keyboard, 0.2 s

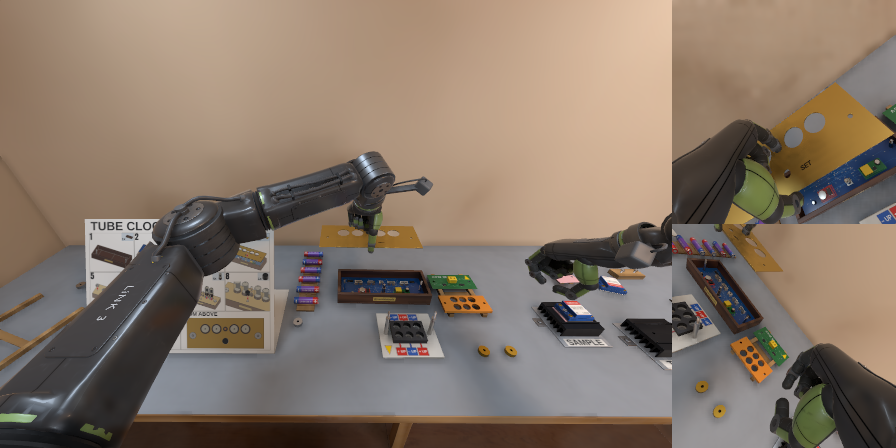R 419 359 344, 0 100 -1, -35 1 93, 4, tips 17 33 106, 18 61 108, 7 44 74, -10 40 66, -22 39 59. L 84 353 499, 2 100 -9, -2 -9 -100, 31, tips 15 -16 124, 15 -81 125, 7 -44 65, -10 -42 57, -22 -41 52. Base. Camera 1334, 0 52 85, 100 0 0

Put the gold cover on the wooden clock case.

L> d8 f42 s2 x15
